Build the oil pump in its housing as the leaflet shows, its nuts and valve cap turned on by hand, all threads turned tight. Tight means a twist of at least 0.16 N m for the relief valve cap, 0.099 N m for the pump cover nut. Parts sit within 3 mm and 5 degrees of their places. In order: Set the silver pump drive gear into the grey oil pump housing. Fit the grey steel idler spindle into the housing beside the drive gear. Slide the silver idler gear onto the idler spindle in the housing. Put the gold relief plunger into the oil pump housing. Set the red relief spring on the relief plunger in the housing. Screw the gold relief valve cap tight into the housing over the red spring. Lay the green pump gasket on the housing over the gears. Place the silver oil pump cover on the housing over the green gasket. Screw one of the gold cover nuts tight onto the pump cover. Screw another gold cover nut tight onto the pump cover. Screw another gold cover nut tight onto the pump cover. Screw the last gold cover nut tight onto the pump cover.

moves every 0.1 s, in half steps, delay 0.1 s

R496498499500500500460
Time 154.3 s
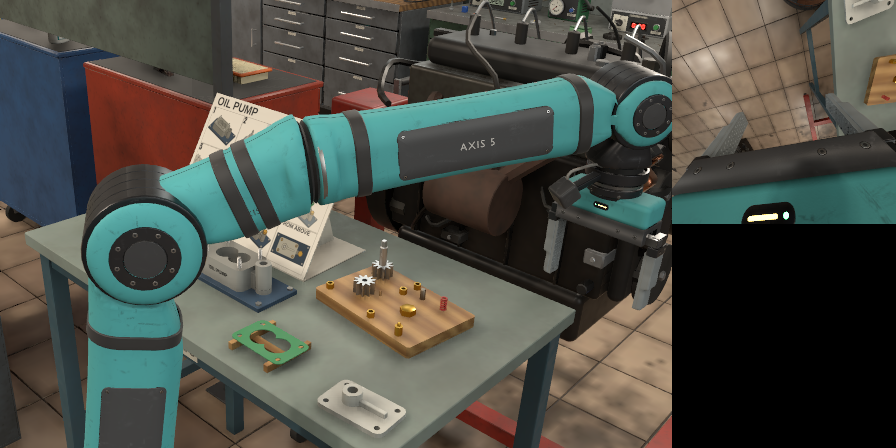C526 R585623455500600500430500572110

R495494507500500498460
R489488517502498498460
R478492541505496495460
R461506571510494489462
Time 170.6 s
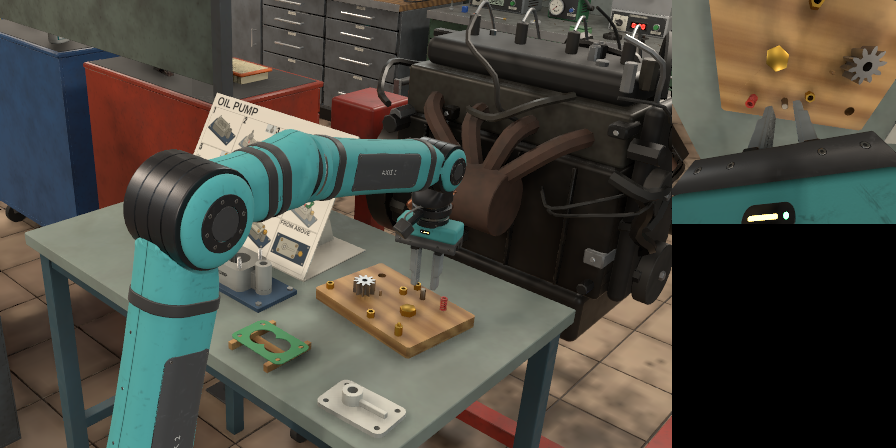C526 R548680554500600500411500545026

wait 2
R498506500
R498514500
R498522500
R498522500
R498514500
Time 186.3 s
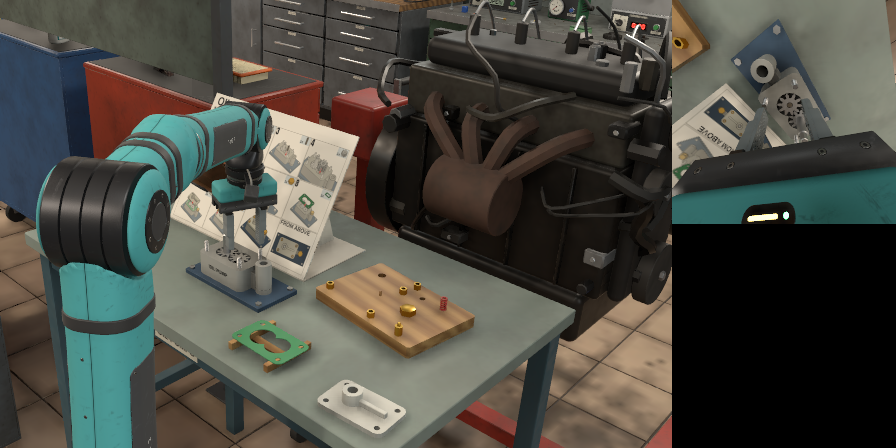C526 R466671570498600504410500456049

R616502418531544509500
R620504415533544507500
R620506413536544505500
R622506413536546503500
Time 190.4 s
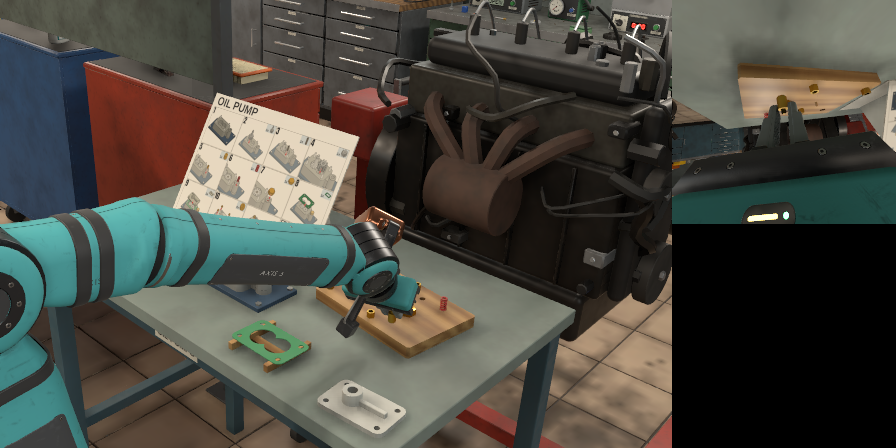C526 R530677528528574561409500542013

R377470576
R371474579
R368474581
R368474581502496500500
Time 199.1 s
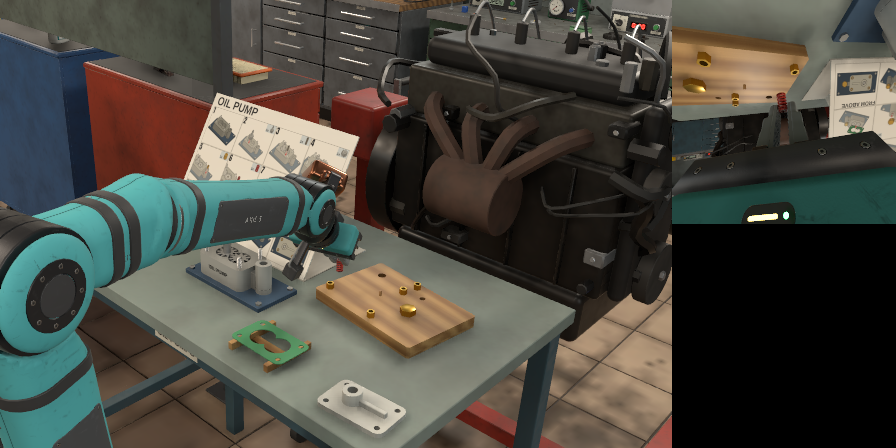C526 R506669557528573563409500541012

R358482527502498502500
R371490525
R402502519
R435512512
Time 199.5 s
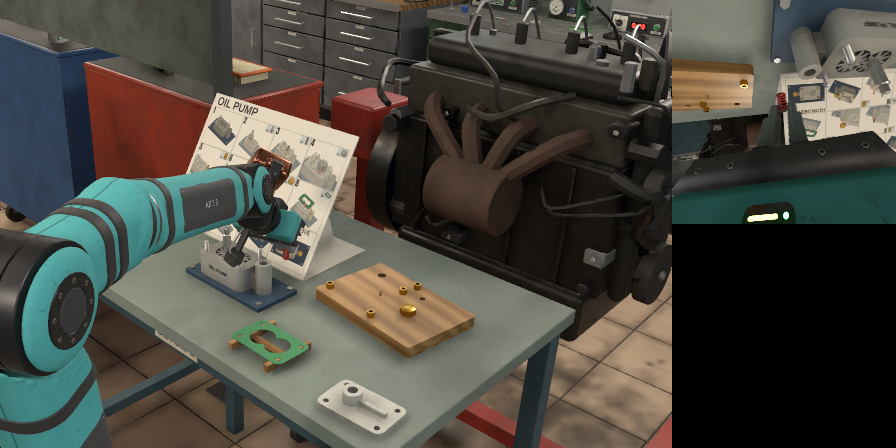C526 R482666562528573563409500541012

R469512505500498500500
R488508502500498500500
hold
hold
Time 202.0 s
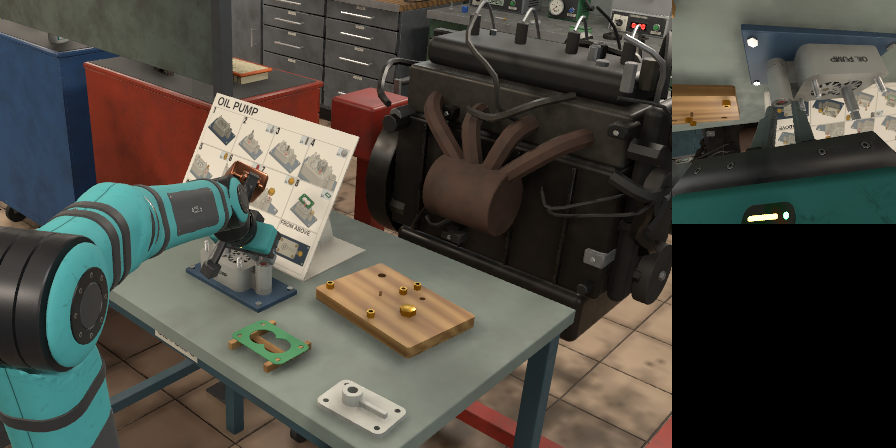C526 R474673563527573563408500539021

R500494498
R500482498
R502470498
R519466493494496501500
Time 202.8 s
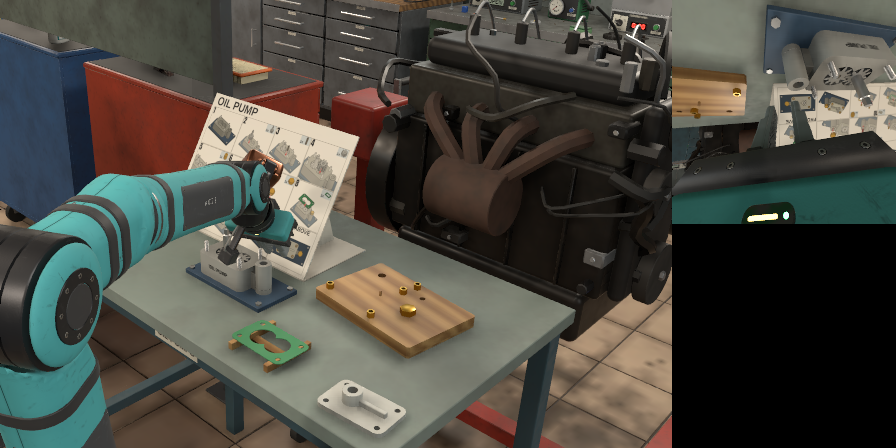C526 R483668560521579558406500533021

R633520451456466511500
R639524448454464509500
R643526449450464507500
R646526447451464503500
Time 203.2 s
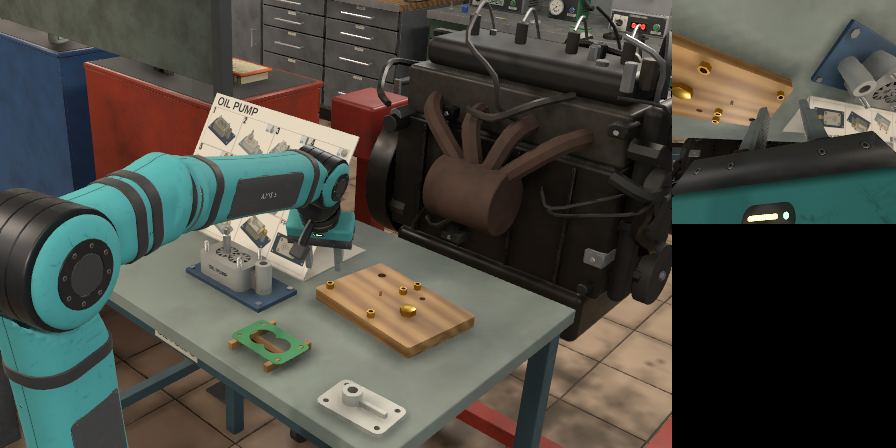C526 R505672553505592540401500513042

R646526447449464500500
R639528448452466499500
R627532453456468497500
R597534464466476495500
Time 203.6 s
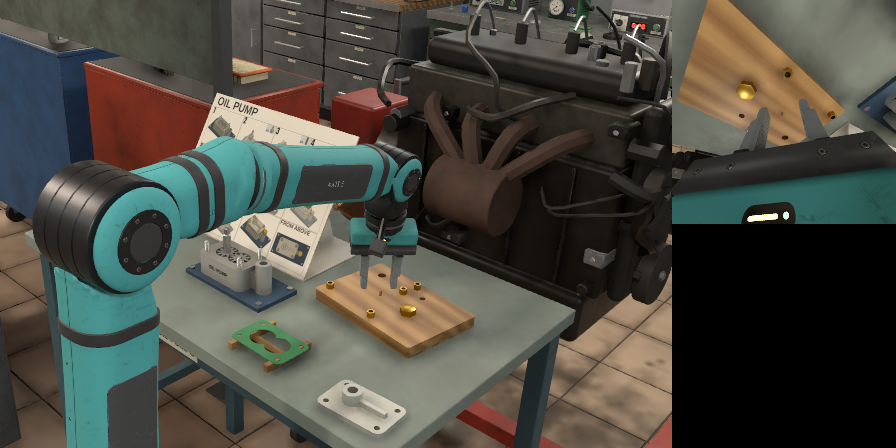C526 R529677545498599514400499492042

R562532475477486494500
R530520486486494496500
hold
hold
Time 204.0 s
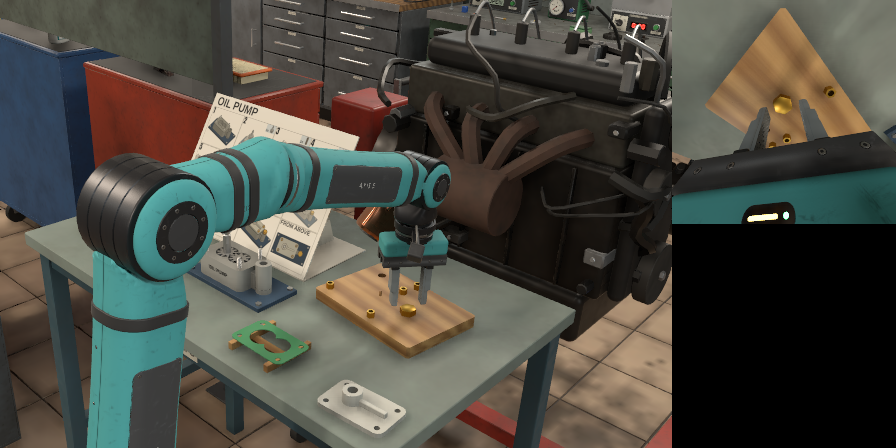C526 R539682541500600501401500484042

hold
hold
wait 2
R498508500
R498516500
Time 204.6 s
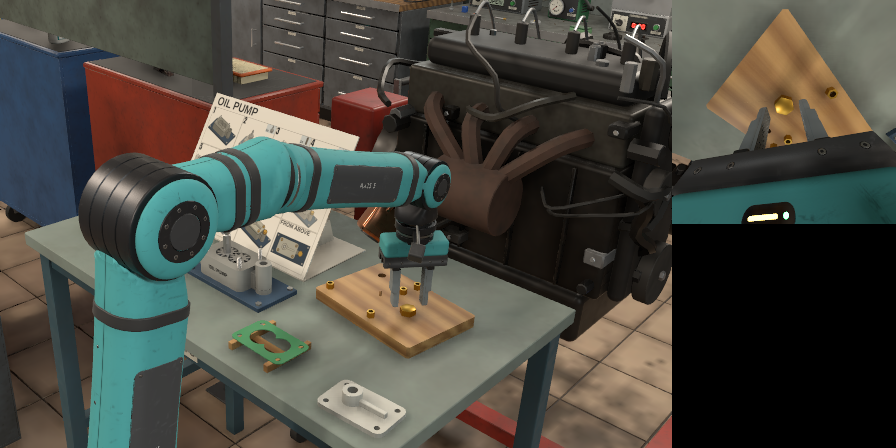C526 R540682541500600500401500484042

R498522500
R498522500
R498514500
hold
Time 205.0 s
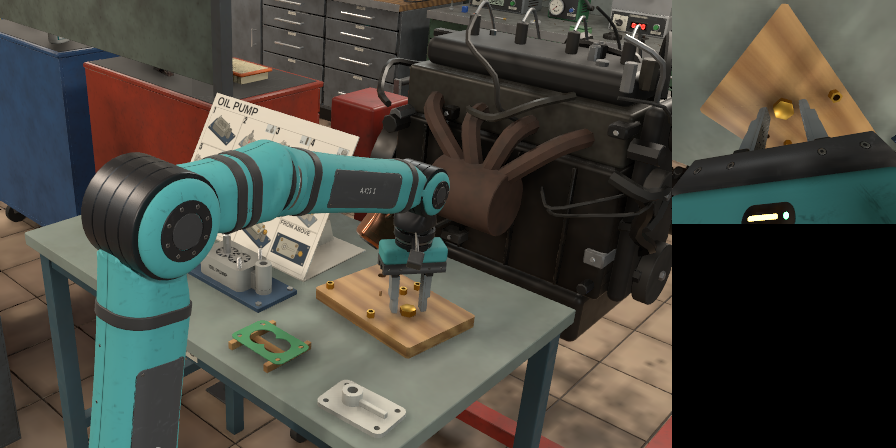C526 R540686541500600500401500484042

hold
R500498498502500500460
R500498498502500500460
R500498498500500500466
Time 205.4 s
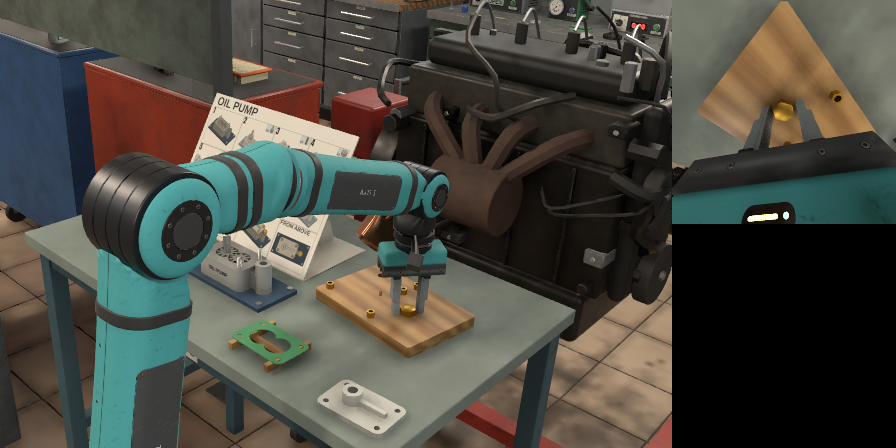C526 R540687541500600500401500484026

hold
hold
hold
R498484498
R498470498
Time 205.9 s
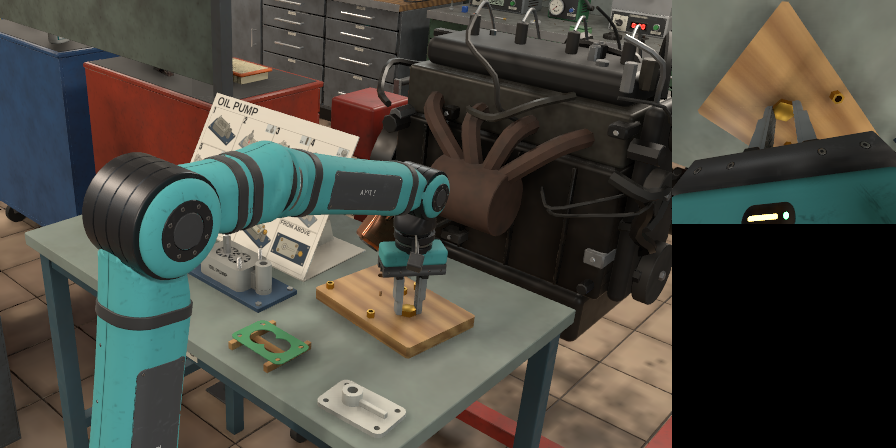C526 R540687541500600500401500484025

R494450499502494500500
R488440502502486500500
R464444511500460500500
R438456519498434500500
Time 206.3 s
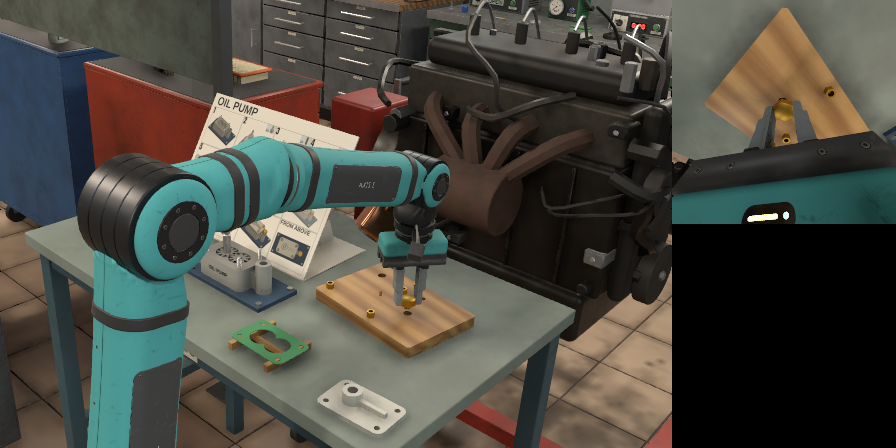C526 R539680541500600501402500481025

R413470527498406500500
R396476531500388500500
R388480533500378500500
R386482533500374500500
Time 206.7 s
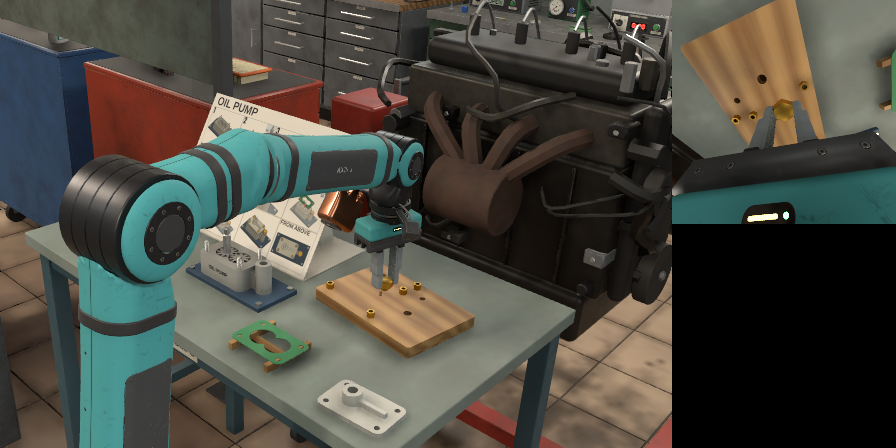C526 R527674545500600500422500438025

R385484535500374502500
R385484535500374502500
R385484535500374502500
R386484533500374500500
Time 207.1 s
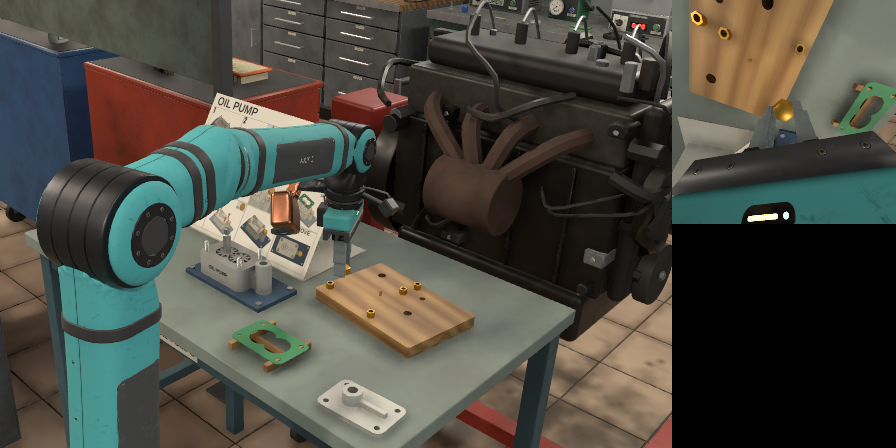C526 R507672551501600500484500401025

R386484533500374500500
R386484533500376500500
R392488532500384500500
R405496528500396500500
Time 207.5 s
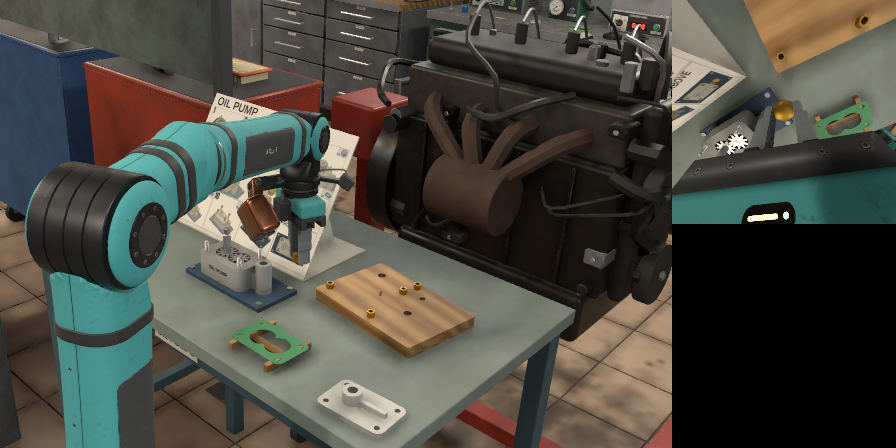C526 R488670557501600500556500417025

R430506520502422502500
R456512511502450502500
R479510505502476502500
R490504500500490500500
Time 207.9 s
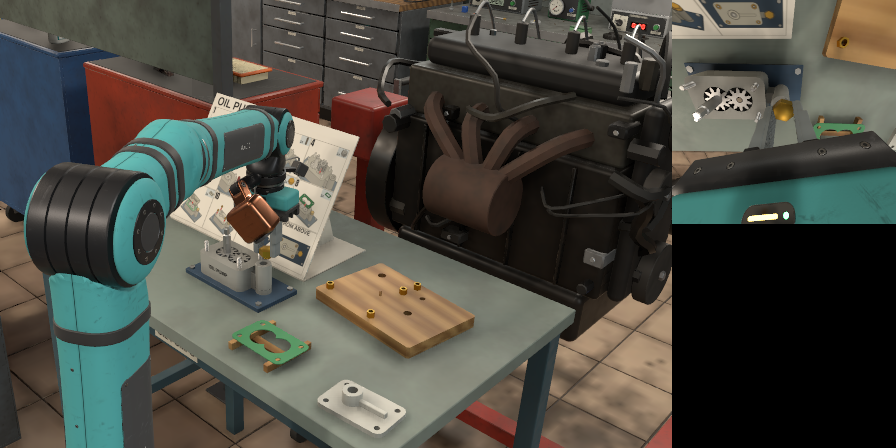C526 R475670561500600501589500455025

hold
hold
hold
hold
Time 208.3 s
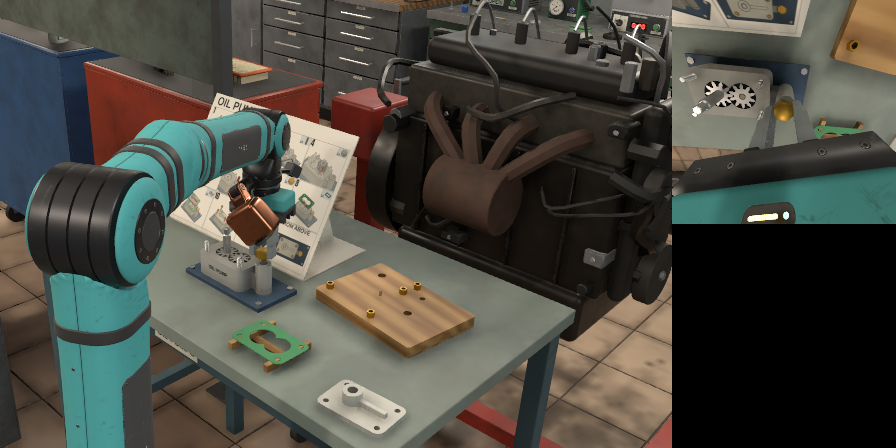C526 R473671562500600500591500459025

hold
R503496496
R503496494
hold
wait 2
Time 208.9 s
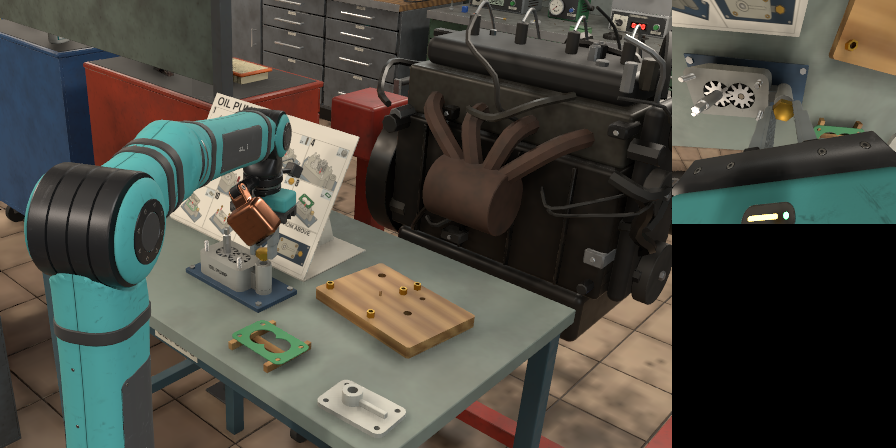C526 R474671561500600500591500459025

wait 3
R499502496500498500500
R499508496498496500500
R499512496
R501512496
R501508496500498500500
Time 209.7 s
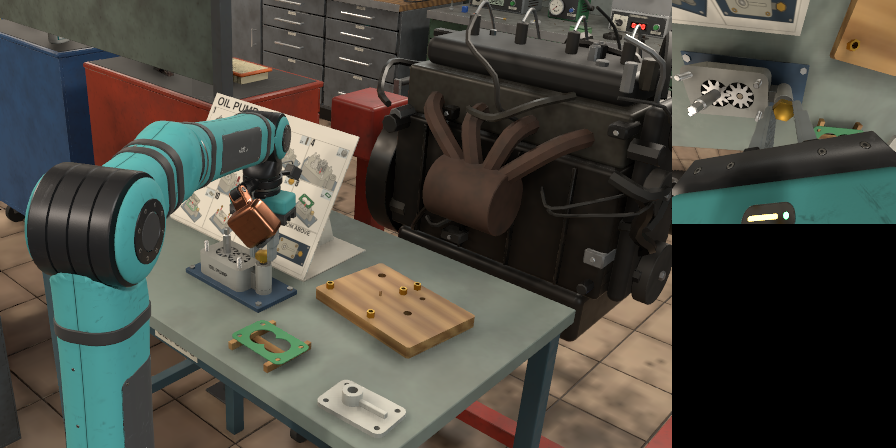C526 R474672561500600500592500460025

hold
hold
hold
R501500496500544500500
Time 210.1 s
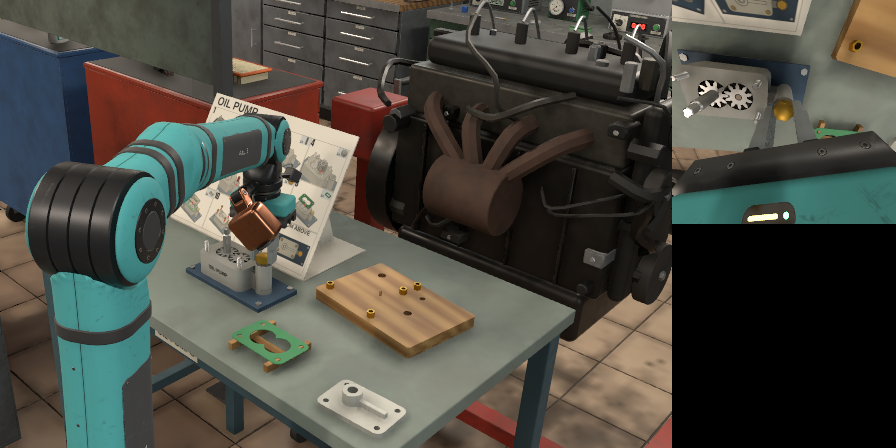C526 R474673561500600500592500461025

R500500498500590500500
R500500498500626500500
R500500498500636500500
R500500498500638500500
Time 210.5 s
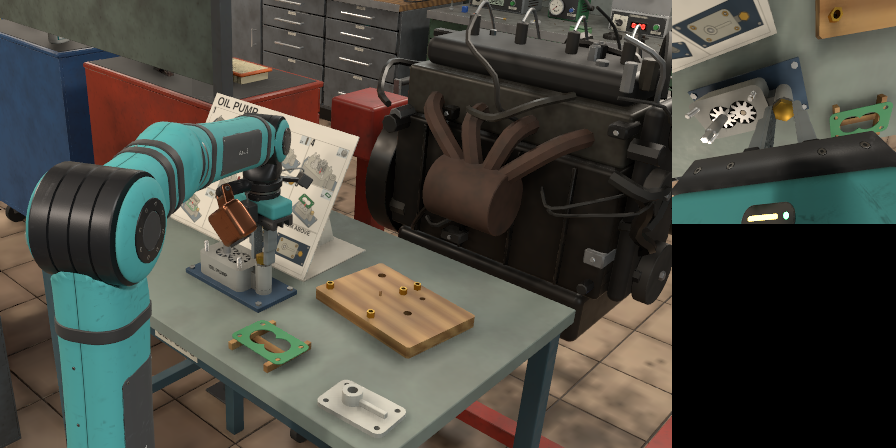C526 R474673561500600499562499422025

R500500498502638500500
R500500498502638500500
R500500498502638500500
R500500498500638500500
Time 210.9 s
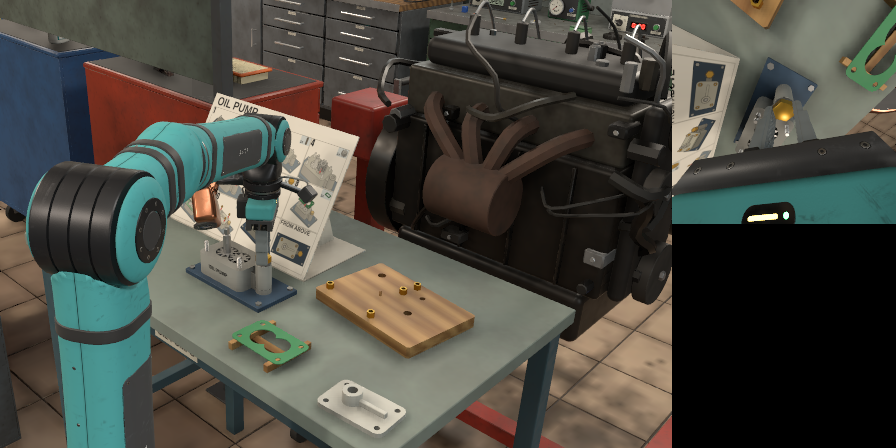C526 R473674561500600500487500401025

R500500498500640500500
R503500496502640500500
R503500496502638500500
R503500496500638500500
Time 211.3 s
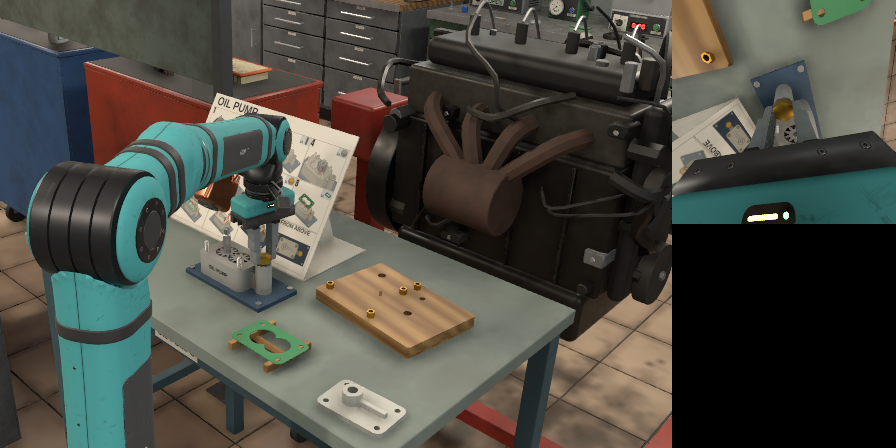C526 R474674562500600500419500442025

R503500496500638500500
R503500496500638500500
R501500496500638500500
R501500496500638500500
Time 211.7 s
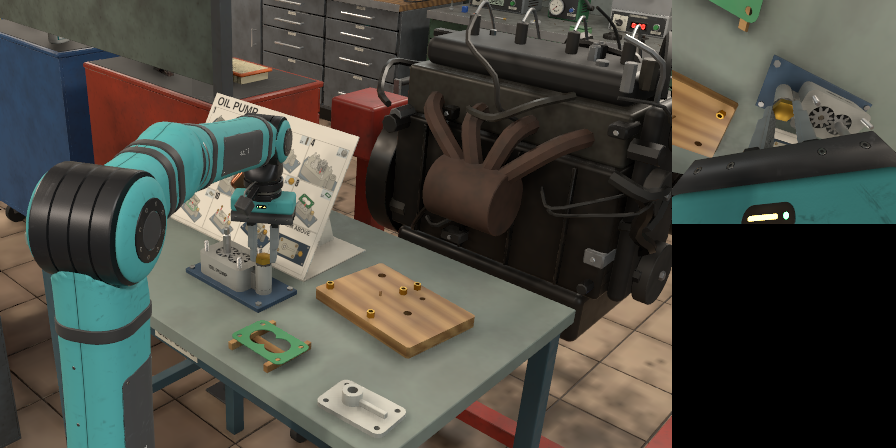C526 R474674562500600500402500518025

R501500496500638500500
R501500496500638500500
R501500496500638500500
R501500496500640500500
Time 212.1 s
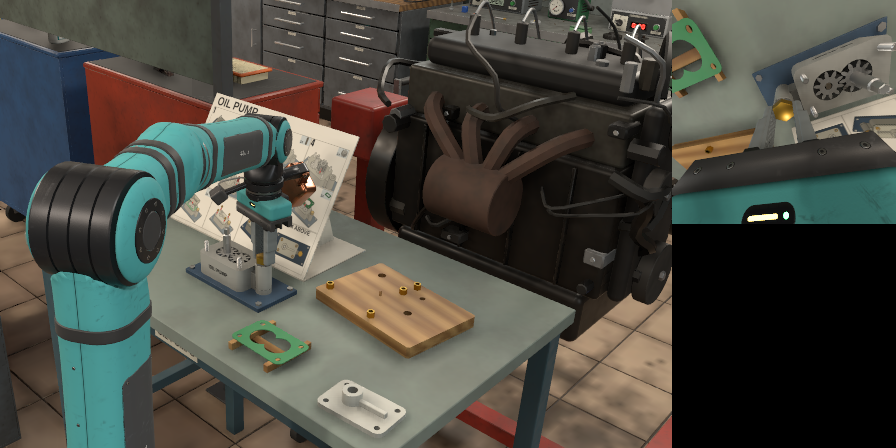C526 R474674562500600500445500584025

R501500496500640500500
R501500496500638500500
R501500496500638500500
R501500496500638500500
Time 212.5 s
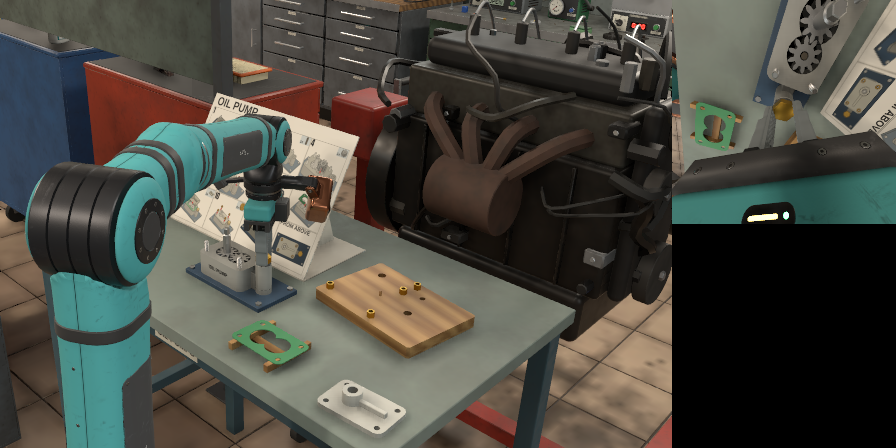C526 R474674561500600500523500597025

R501500496500638500500
R499500496500638500500
R499500496500638500500
R499500496500638500500
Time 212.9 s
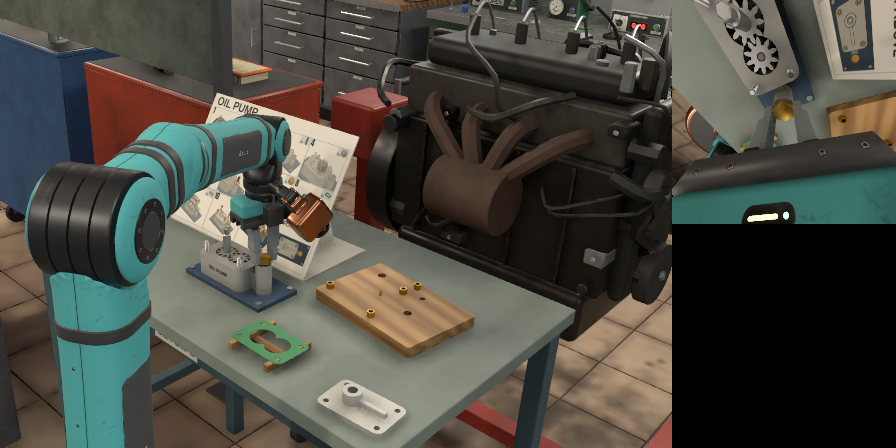C526 R474674561501600500586500551025

R501500496500610500500
R501500496500568500500
hold
hold
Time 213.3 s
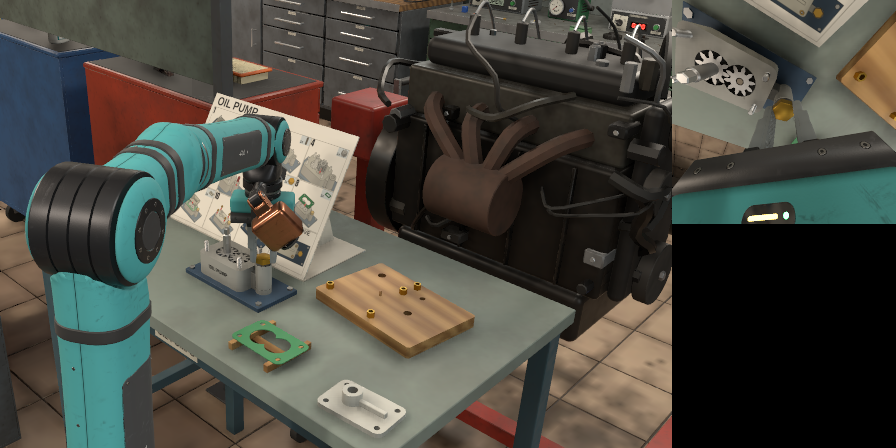C526 R474674561500600500600500495025

hold
R501498496500500500510
R501500496
hold
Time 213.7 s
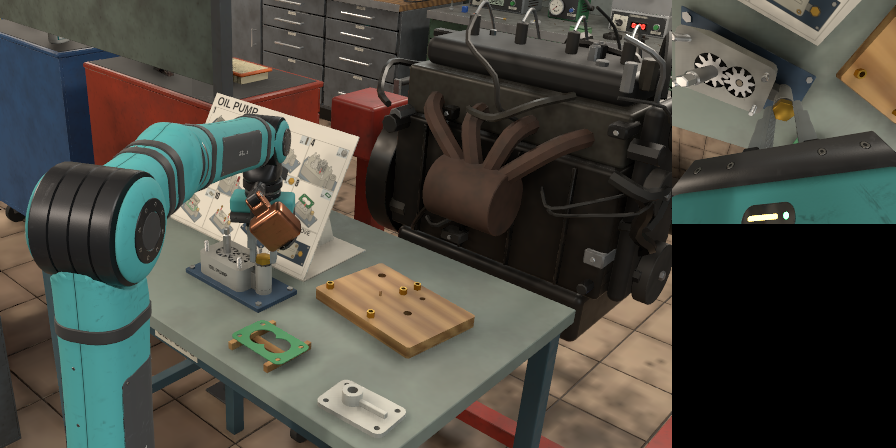C526 R474674561500600500600500493035

R500498498
hold
R500496498500472500500
R500496498500426500500
R500496498500386500500
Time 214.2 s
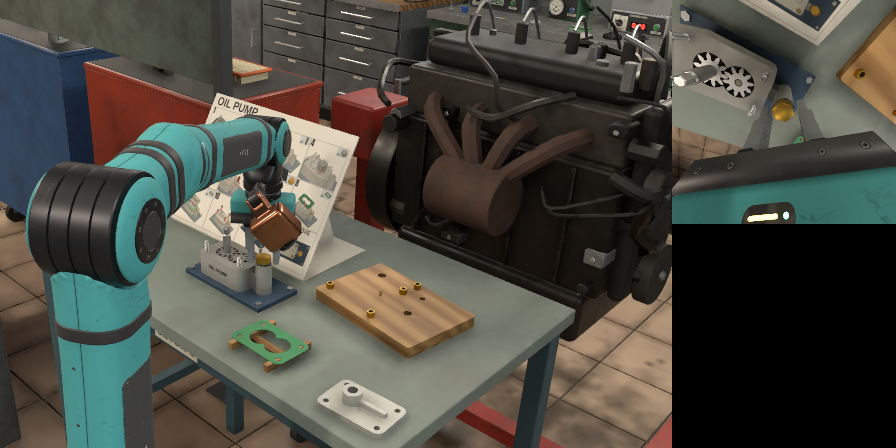C526 R474674561500600499600500496035

R498498498500366500500
R498498498500360500500
R498498498502360500500
R500496498502360500500
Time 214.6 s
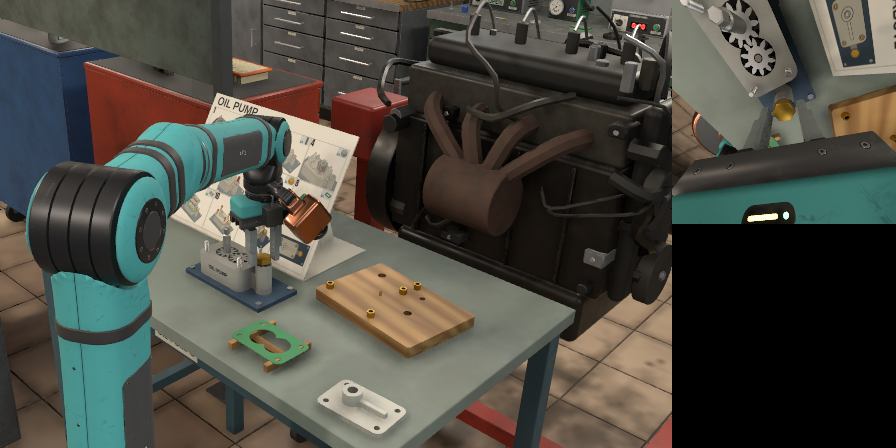C526 R474674561500600499578500562035

R501496496502360500500
R500496498500358498500
R500498498500358498500
R500498498500360500500
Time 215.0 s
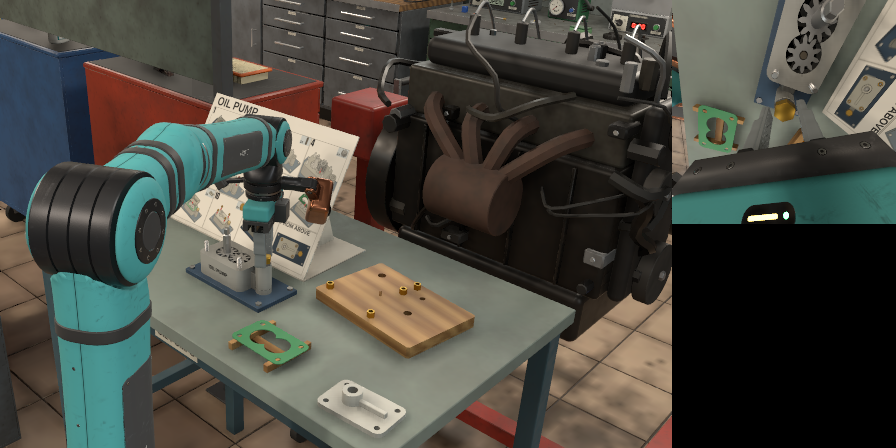C526 R474674561500600500507500600035

R500498498500360500500
R501496496502360500500
R500496498502360500500
R501496496500360500500
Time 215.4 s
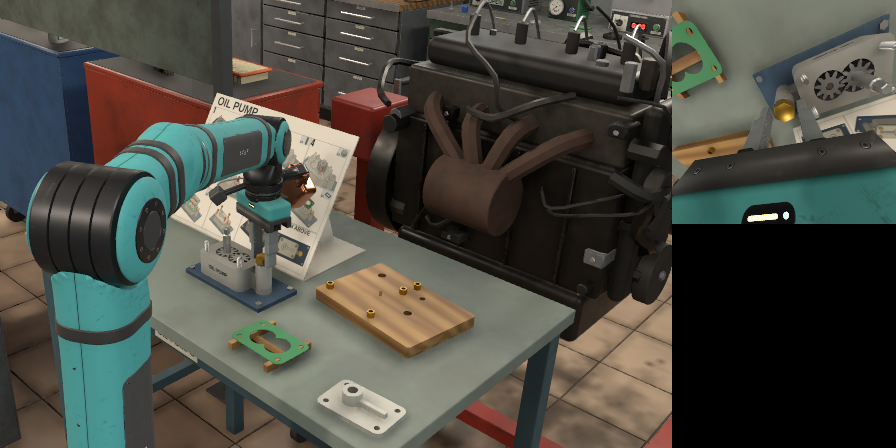C526 R474674561500600500431501572035

R500498498500360500500
R500498498500358500500
R500496498500358500500
R500496498500360500500
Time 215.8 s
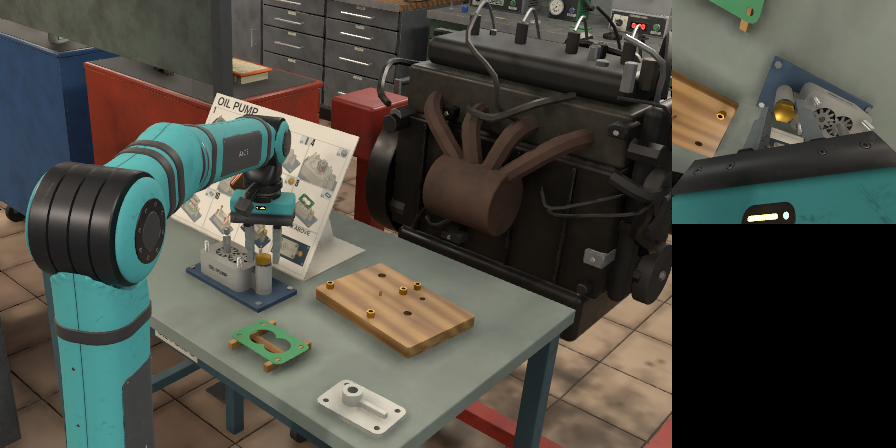C526 R474674561500600500400500497035

R498496498500360500500
R498498498500360500500
R500498498498360500500
R500498498498360500500
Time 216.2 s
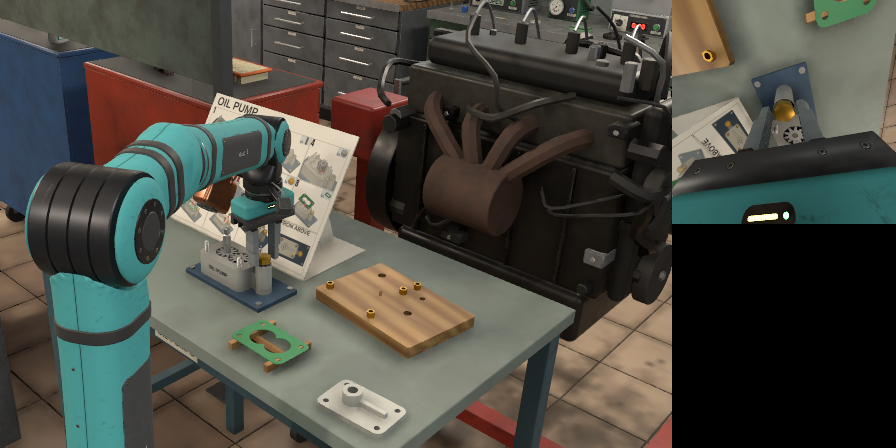C526 R474674561500600500435501424035

R500496498498360500500
R500496498500358500500
R501496496500380500500
R500498498500424500500
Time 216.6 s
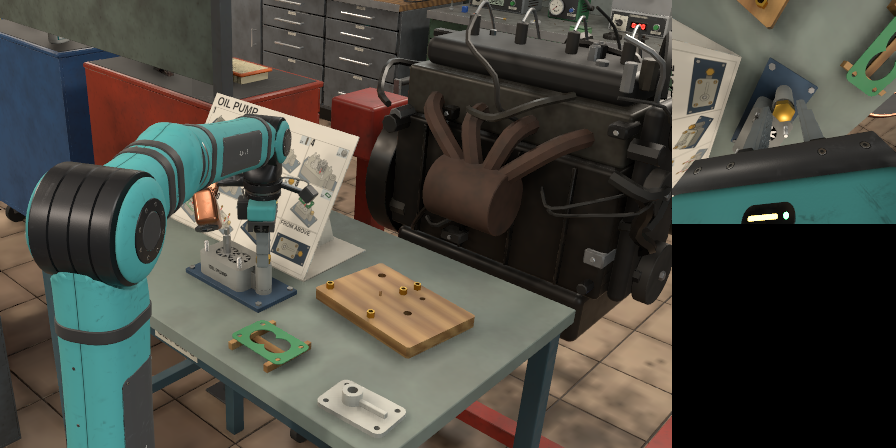C526 R474674561500600500512500401035

R500498498500466500465
hold
hold
hold
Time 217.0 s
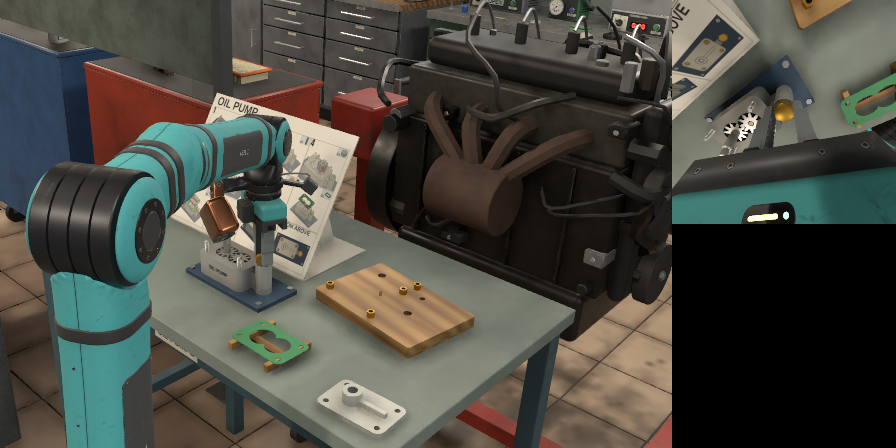C526 R474674561500600500544500410025

R501498496500522500500
R501498496500566500500
R501498496500606500500
R501498496500632500500
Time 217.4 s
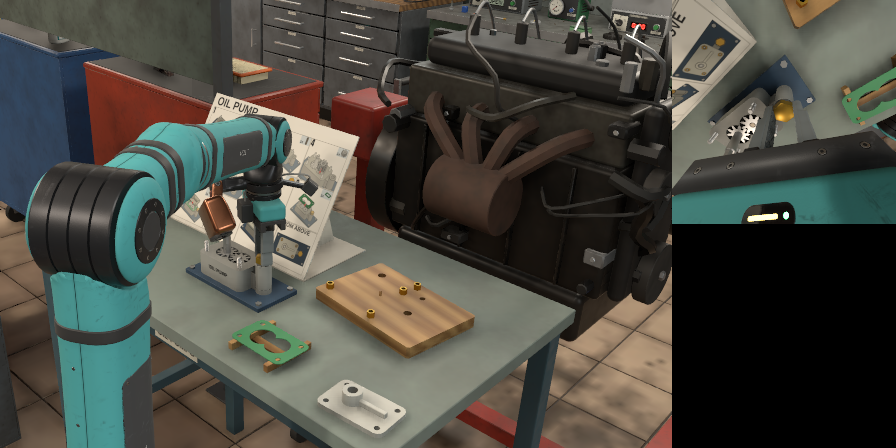C526 R474674561500600500533500406025

R499498496500640500500
R501498496500642500500
R501498496500642500500
R501498496500642502500
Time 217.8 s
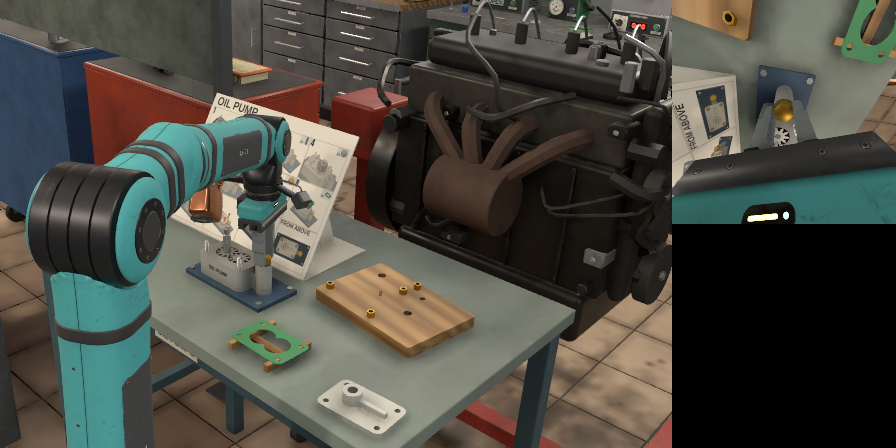C526 R474674561500600500456500410025

R500498498500642500500
R500498498502642500500
R500498498502642500500
R500498498502642500500
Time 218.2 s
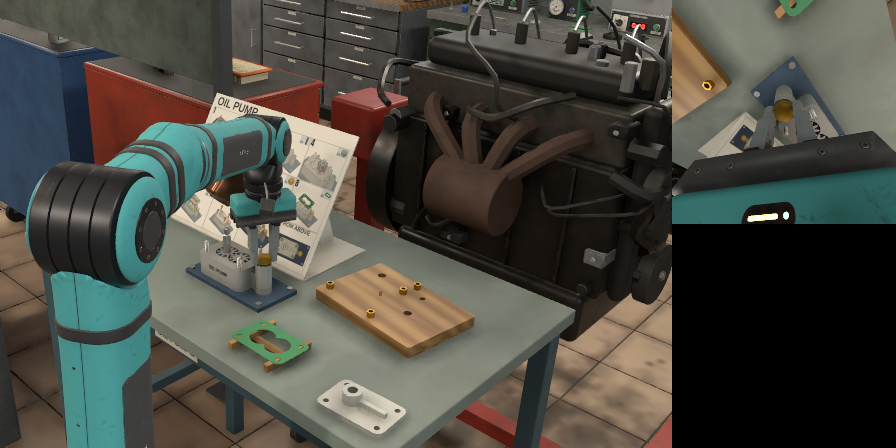C526 R474674561500600500404500472025

R500498498500640500500
R500498498500640500500
R500498498500640500500
R500498498502640500500
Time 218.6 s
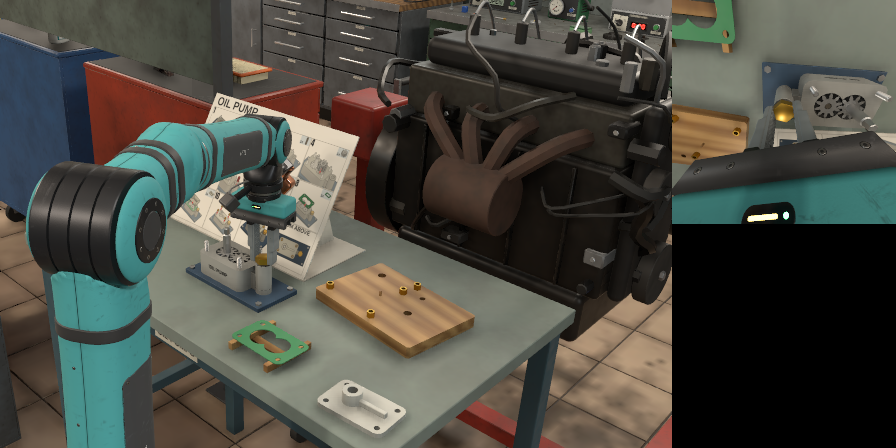C526 R474674561500600500415500552025

R501498496500642500500
R501498496500642500500
R501498496500642500500
R501498496500640500500
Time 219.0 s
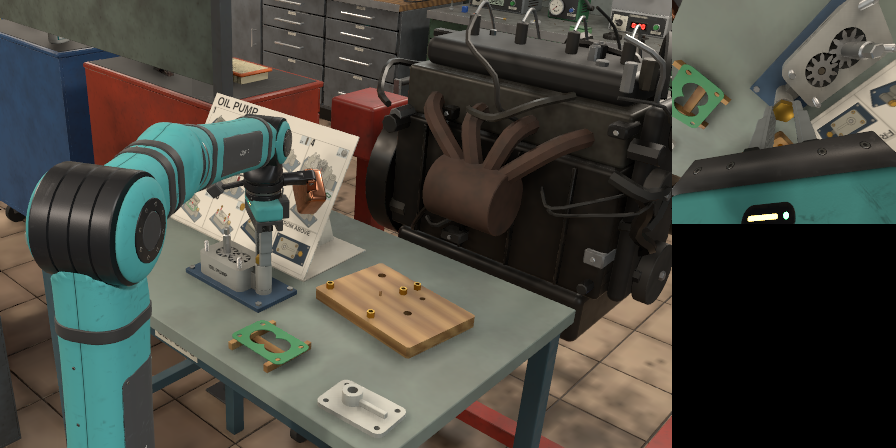C526 R474674561500600500481500598025

R501498496500640500500
R501498496500640500500
R501498496500640500500
R501498496500640500500
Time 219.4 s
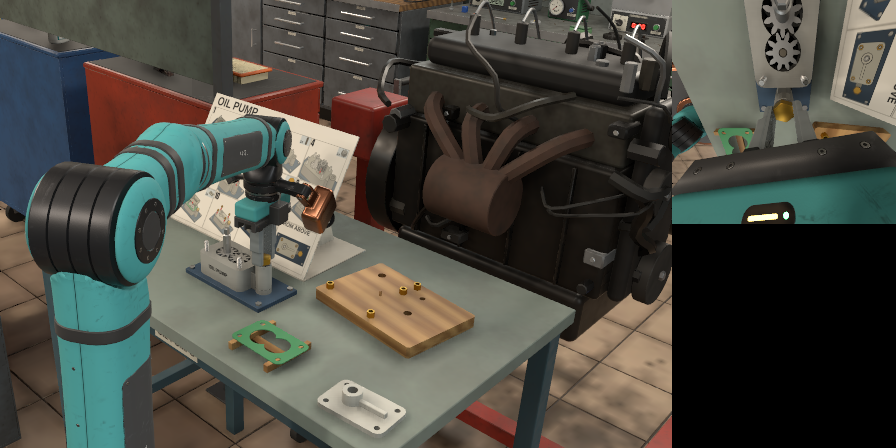C526 R474674562500600500560500580025

R501498496500640500500
R501498496500628500500
R501498496500586500500
hold
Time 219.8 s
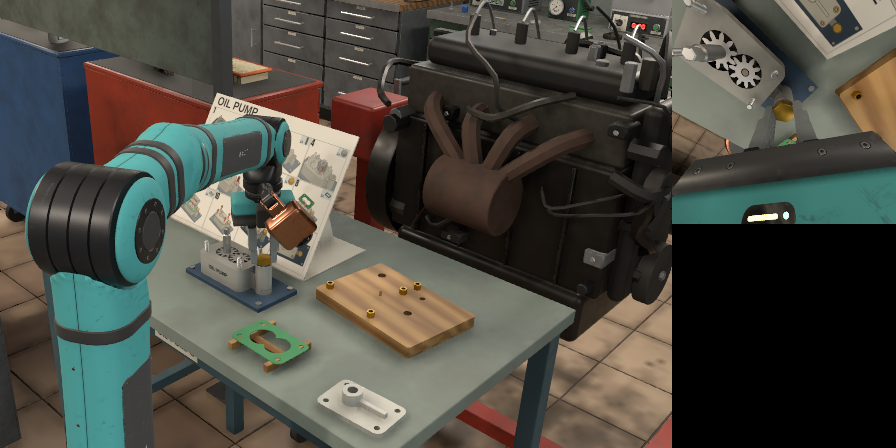C526 R474674562500600500599500512025

R501498496500512500500
hold
hold
R501498496500500500510
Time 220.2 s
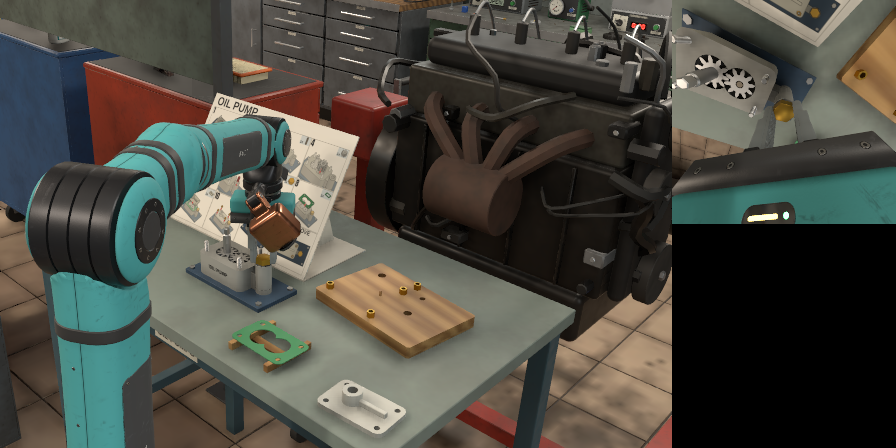C526 R474674562500600500600500493025

hold
hold
R501496496500498500500
hold
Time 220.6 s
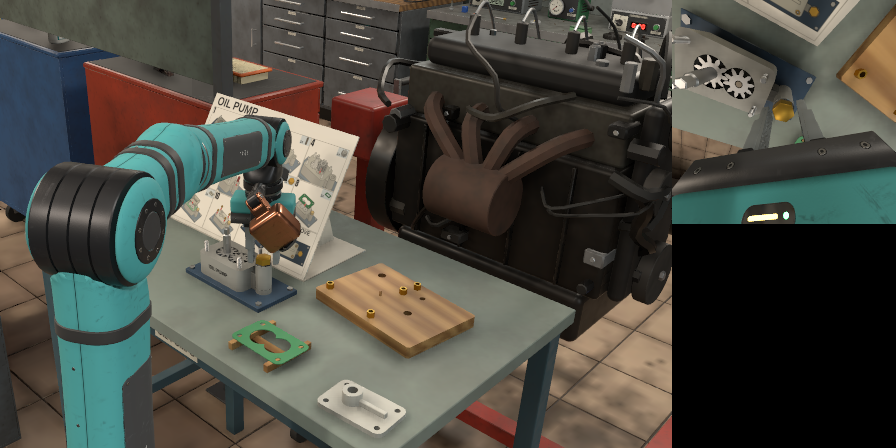C526 R474674561500600500600500492035

R500496498500466500500
R498498498500422500500
R498498498500382500500
R498498498500364500500
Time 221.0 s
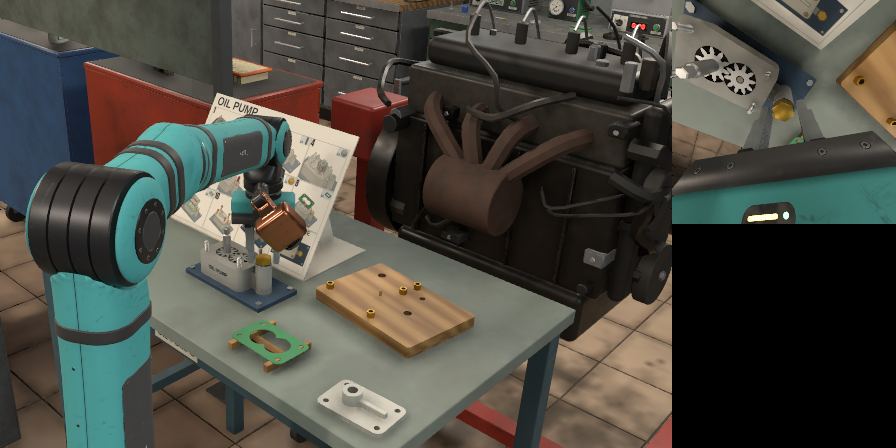C526 R474674561500600500600500509035

R500496498500360500500
R500496498500360500500
R501498496500360498500
R501498496502358498500
